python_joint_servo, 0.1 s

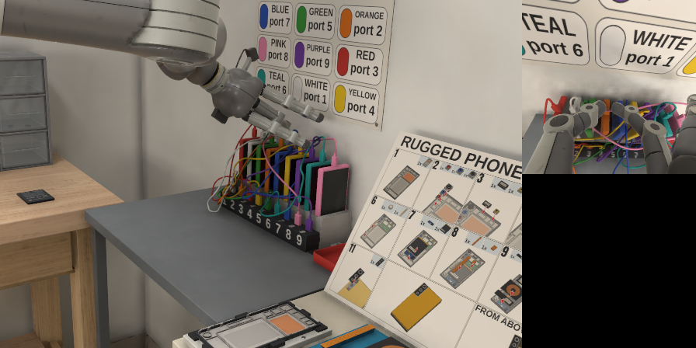R joints 59 94 78 105 49 -80 14, 793 -149 209, 75 -32 -57, -35 -94 8, 8, tips 0 -17 176, 30 125 157, 0 14 178, -30 125 157. Torso joints 914. Base. Camera -263 -810 473, 80 53 -29, 56 -83 4
arm.servo_j([1.035, 1.644, 1.365, 1.826, 0.862, -1.396, 0.250])
arm.gripper.move(0.008)
arm.move_thumb(0.000, -0.017, 0.176)
arm.move_index(0.030, 0.125, 0.157)
arm.move_middle(0.000, 0.014, 0.178)
arm.move_ring(-0.030, 0.125, 0.157)
torso.move(0.914)
base.move(0.000, 0.000, 0.000)

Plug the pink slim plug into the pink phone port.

arm.servo_j([1.026, 1.648, 1.358, 1.804, 0.848, -1.375, 0.244])
arm.move_index(0.030, 0.124, 0.157)
arm.move_ring(-0.030, 0.124, 0.157)
